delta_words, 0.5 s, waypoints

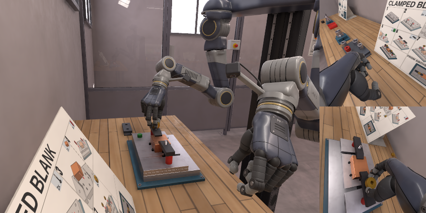R -6 277 758, 0 100 -1, -41 -1 -91, 24, tips 15 27 124, 24 65 126, 6 67 125, -10 40 59, -21 40 54. L 139 226 321, -42 91 4, 9 0 100, 22, tips 17 -21 106, 17 -72 108, 6 -44 74, -10 -41 66, -21 -39 59. Base. Camera 1212, 1 27 96, 100 -3 0

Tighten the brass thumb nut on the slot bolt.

R right 2 down 1 away 1 tipaway 1 cw 58 close 15t502517495i498491498m501493497r499502497l500502497 L right 0 open 1t500500500i500500500r500500500l500499499 B500500500
